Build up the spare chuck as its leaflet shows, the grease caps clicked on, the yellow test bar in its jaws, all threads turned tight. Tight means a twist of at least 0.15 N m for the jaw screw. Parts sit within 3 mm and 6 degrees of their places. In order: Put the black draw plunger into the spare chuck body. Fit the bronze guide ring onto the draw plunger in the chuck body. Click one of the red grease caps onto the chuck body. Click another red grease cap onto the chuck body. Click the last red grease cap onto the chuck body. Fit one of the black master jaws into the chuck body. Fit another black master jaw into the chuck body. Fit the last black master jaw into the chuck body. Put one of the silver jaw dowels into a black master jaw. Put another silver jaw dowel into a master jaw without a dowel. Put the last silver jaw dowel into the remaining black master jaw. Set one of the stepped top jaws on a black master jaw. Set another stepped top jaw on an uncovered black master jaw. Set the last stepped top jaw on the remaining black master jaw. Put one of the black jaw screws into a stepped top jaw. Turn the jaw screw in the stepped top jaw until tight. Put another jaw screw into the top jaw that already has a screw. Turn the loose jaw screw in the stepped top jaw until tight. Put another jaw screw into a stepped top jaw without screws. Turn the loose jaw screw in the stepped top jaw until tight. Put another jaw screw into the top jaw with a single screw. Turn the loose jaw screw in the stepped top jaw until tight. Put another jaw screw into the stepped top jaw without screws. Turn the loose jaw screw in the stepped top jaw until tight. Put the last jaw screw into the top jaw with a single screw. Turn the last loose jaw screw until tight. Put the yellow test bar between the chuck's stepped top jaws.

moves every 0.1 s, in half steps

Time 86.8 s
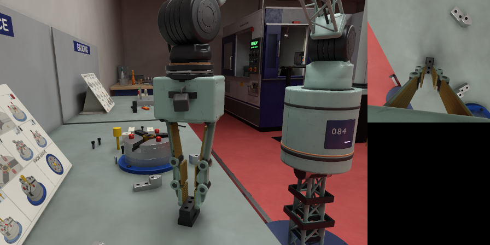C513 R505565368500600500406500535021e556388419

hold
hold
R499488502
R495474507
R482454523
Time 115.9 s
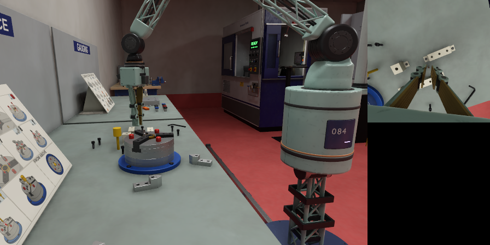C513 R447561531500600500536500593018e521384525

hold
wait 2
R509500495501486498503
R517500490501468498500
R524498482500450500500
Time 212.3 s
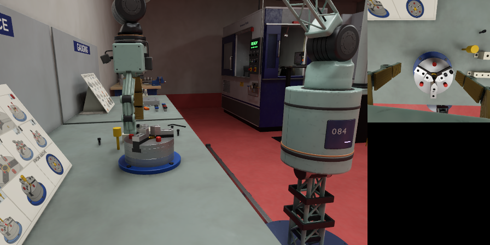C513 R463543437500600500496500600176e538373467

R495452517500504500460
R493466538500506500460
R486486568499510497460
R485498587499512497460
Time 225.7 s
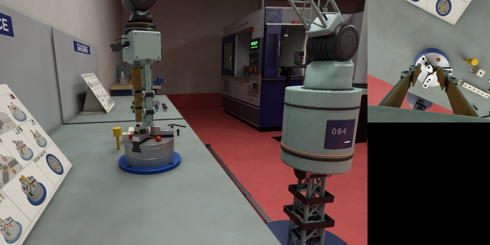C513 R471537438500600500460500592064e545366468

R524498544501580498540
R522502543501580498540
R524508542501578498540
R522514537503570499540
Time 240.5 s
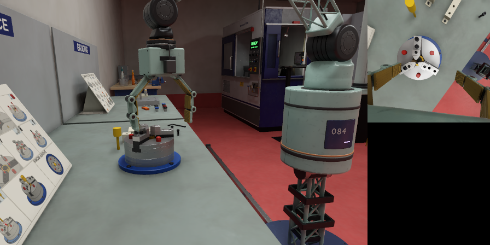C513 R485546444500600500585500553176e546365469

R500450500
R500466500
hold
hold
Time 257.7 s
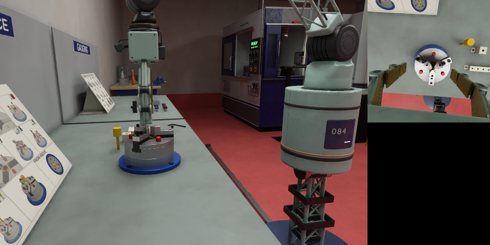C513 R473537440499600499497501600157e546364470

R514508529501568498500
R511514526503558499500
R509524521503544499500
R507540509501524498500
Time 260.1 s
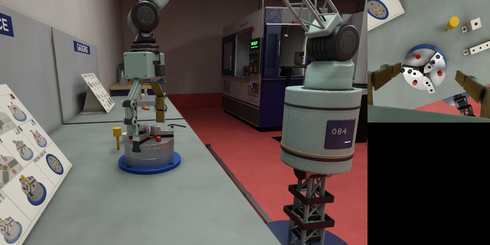C513 R471550448500600500535500594176e538371472

hold
hold
hold
R503500508
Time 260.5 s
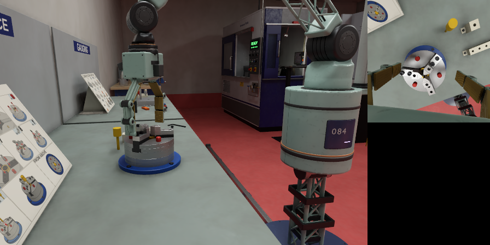C513 R471550448500600500536500593176e538371473

R504500501
R507500492
R528500483
R544500481
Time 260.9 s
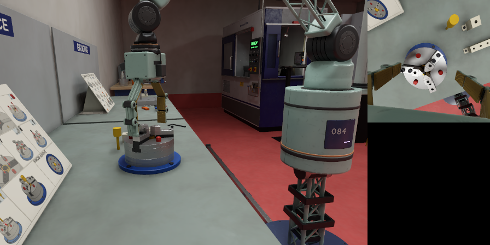C513 R474550446500600500536500593175e539370471

R537500493
R516500508
R492500516
R477500519
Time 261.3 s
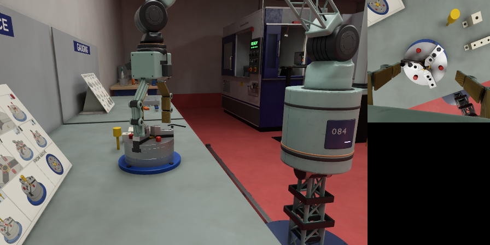C513 R476550446499600500535500594176e541369471

R468500522
R466500521
R479500509
R495500496
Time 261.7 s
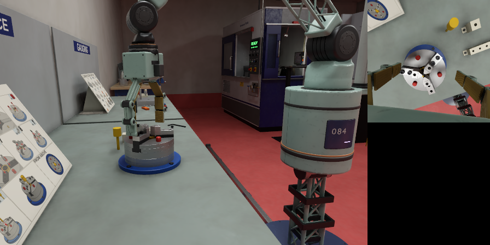C513 R471550448500600500535500594176e538371472

R523500485
R543500483
R537500493
R516500508
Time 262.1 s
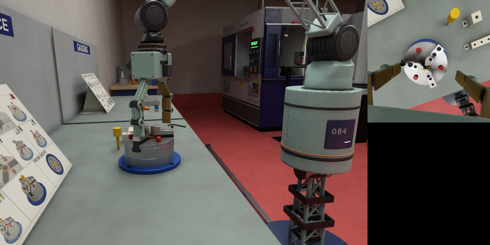C513 R477550446499600500536500593176e541369470

R492500516
R477500519
R468502522
R466502521
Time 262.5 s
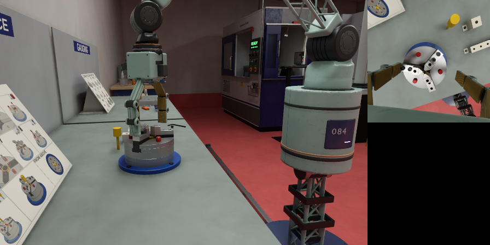C513 R473550447500600500535500594176e539370472

R479500509
R495500496
R523500485
R542500482
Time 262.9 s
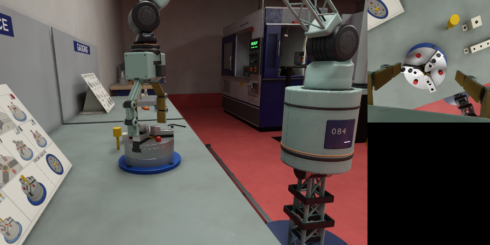C513 R474550446500600500536500593175e539371471

R536500495
R516500508
R492500516
R477500519
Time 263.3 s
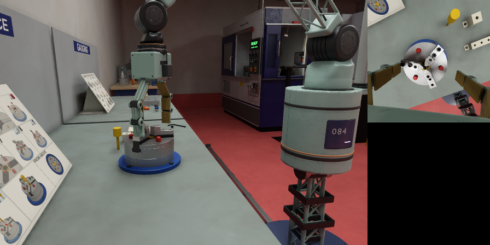C513 R476550446499600500535500594176e541369471

R468500522
R466502521
R479502509
R495502496
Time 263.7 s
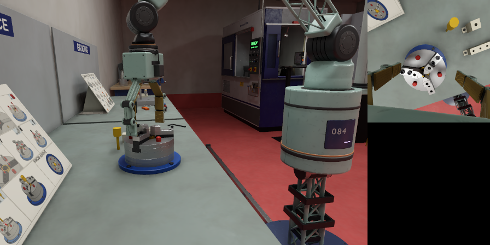C513 R471550448500600500535500594176e538371472

R523500485
R543500483
R536500495
R514500508
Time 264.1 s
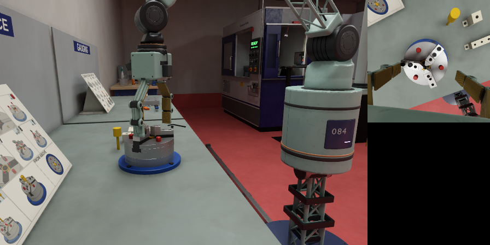C513 R477550446499600500536500593176e541369470

R492500516
R477500519
R468500522
R466500521
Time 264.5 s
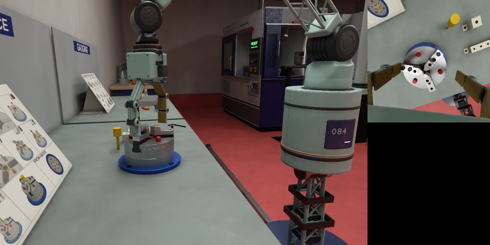C513 R473550447500600500535500594176e539370471

R478500517
hold
hold
hold
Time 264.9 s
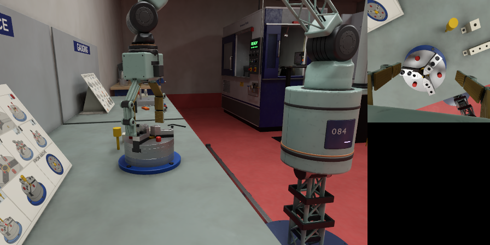C513 R471550448500600500536500593176e538371472

hold
R502500501
R507500492
R526500484
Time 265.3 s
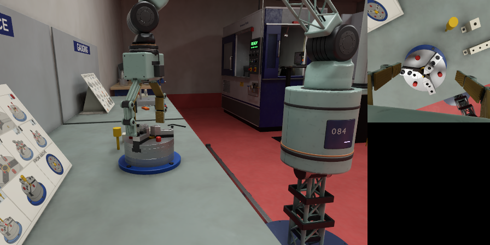C513 R472550448500600500536500593175e538371472

R543500483
R537500493
R516498508
R492500516
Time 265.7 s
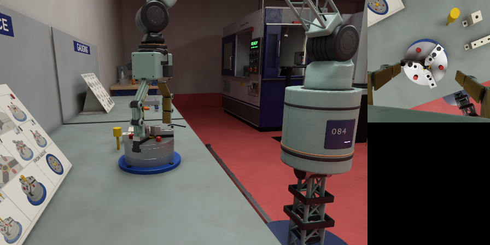C513 R477550446499600500536501593176e541368470

R477500519
R468500522
R463500522
R478500517
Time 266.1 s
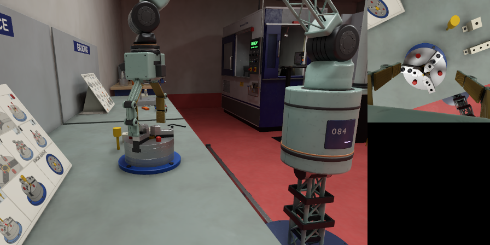C513 R472550448500600500534500594176e539371472

R488500515
hold
hold
R497500503
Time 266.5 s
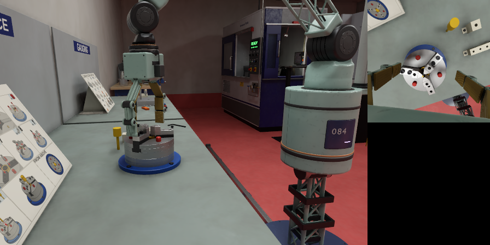C513 R471550448500600500534500594176e538371472

R493500497500500500500
R484498496500476500500
R475498497500450500500
R466498499500432500500
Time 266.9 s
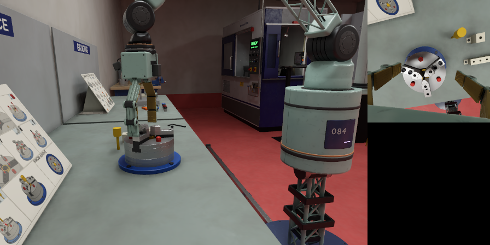C513 R468550448500600500511500599175e537372472

R463502501500428500500
R467502508500452500500
R476500518
R480498522
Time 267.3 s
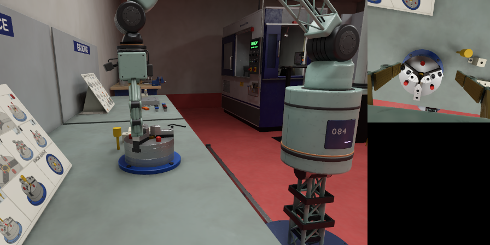C513 R462550448501600501480500598176e534375473

R483500526499508502500
R504500527499532502500
R527500528499558502500
R542498525501572503500
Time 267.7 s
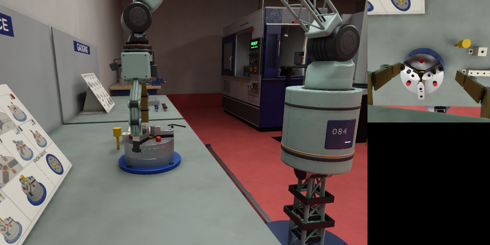C513 R467550449499600500502500600176e536373473

R546498520501574498500
R550498516500574496500
R551498512499576493500
R551498507499576493500
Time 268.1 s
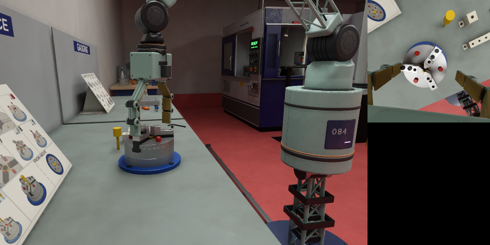C513 R477550446497600501547501588176e541368471

R551500503499576493500
R551500497496576494500
R550502492496572494500
R535502492497550497500
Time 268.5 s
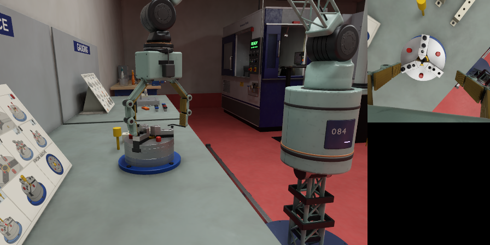C513 R483550441499600501581500558176e544367467

R518502492
R505502493
R495498491
R494486493
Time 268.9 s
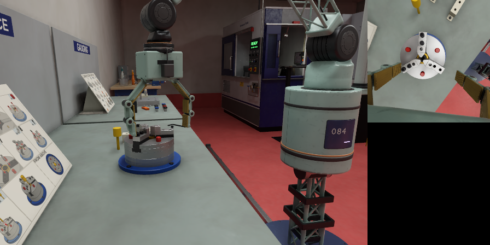C513 R483549439499600501584500554175e544367466

R497472497
R500456500
R498450499498498499460
R497458497501478498460
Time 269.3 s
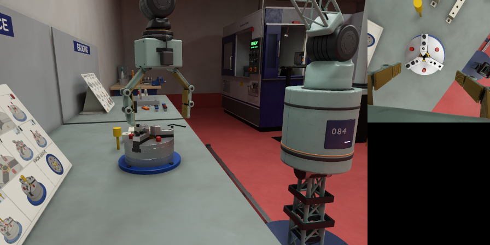C513 R483540438499600500584501555175e549363467

R494476493501462498460
R494492493501470498500
hold
hold
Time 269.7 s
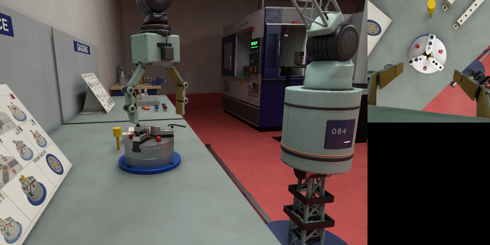C513 R482538437500600500573499568158e550362467

R500500500499500502460
R500498500499500502460
R500498500500500500460
R500500500500500500460
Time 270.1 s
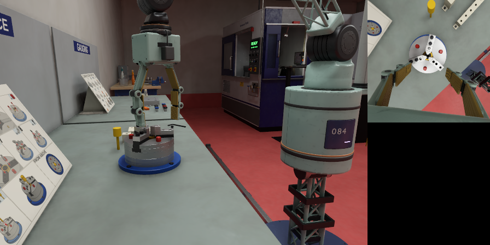C513 R482538437500600500573500569114e550362468

R500502500500500500460
R500500500500500500460
R498500499500496500460
R495498496500474500460
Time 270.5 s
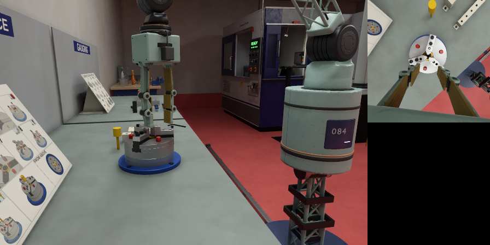C513 R482538437500600500571500571056e550362467

R492494493500446500460
R489494489500430500471
R487496489500426500500
R487498490500428500500
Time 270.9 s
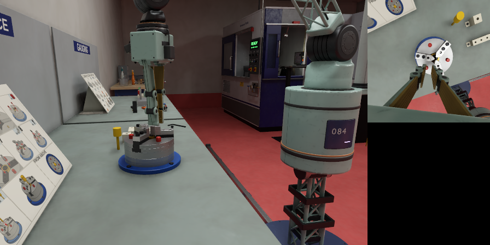C513 R479537435500600500528500596020e549362467

R487496490500428500500
R487498489500428500500
R487500489500428500500
R487500489500428500500
